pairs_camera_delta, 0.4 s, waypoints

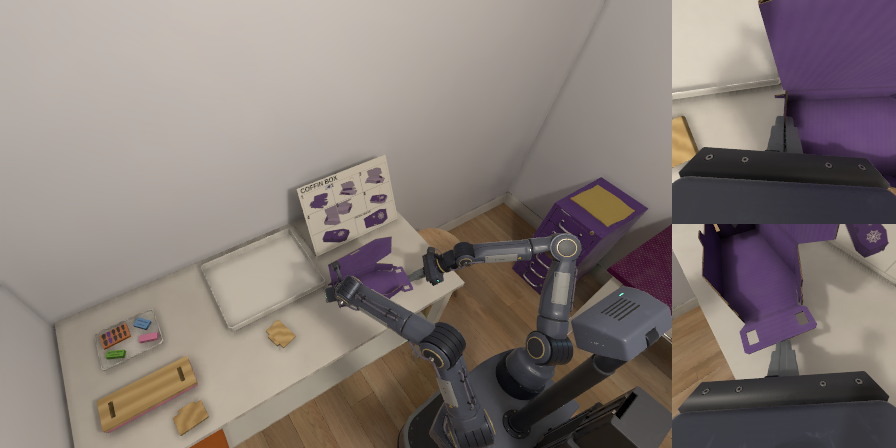R 284 205 1482, -73 44 52, 0 -76 65, 0. L 0 244 1393, -19 20 96, 95 -21 23, 1. Base. Camera 1319, 3 -65 -76

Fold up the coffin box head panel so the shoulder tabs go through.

R: position x=-18 y=-21 z=-21 rotation rx=-0.2 ry=-0.2 rz=+0.2 | L: position x=+0 y=+0 z=+0 rotation rx=+0.0 ry=+0.1 rz=+0.0 grip=-1 | base forward=+0 left=+0 turn_left=+0.0
